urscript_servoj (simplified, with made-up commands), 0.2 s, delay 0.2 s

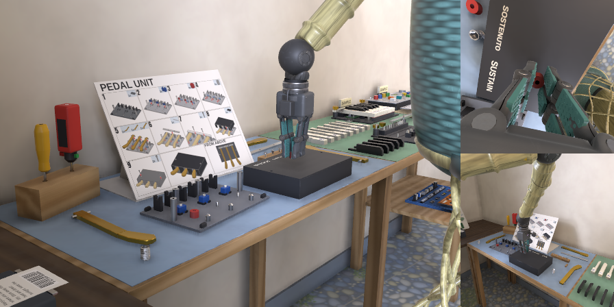R joints 113 45 30 117 -94 -45 -29, 610 -291 93, 0 0 -100, -100 -7 0, 15. Torso joints 804. Camera -124 826 432, 62 -74 -26, -76 -65 0
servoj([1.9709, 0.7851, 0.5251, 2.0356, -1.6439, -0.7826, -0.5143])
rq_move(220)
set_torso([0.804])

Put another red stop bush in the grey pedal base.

servoj([1.9065, 0.6211, 0.6245, 2.0060, -1.6193, -0.7859, -0.3729])
rq_move(227)
